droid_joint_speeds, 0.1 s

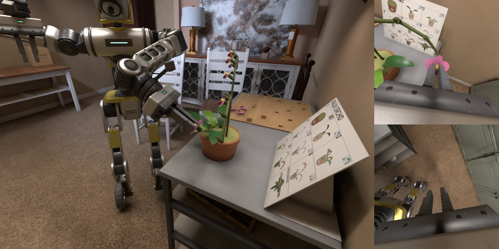R joints 149 73 -114 130 -64 100 26, 304 -279 1165, 14 0 -99, 49 -87 7, 19. L joints 92 1 -112 44 -126 89 104, 665 185 1030, 43 69 -58, 84 -54 -2, 10. Torso joints 450. Base. Camera 1055 63 1244, -85 24 -46, 27 96 0

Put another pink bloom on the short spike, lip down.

[0.01, 0.02, 0.00, 0.01, 0.00, 0.01, 0.00, 0.82, -0.07, 0.01, 0.01, -0.34, 0.02, -0.20, -0.22, 1.00, 0.000, 0.000, 0.000, 0.00]
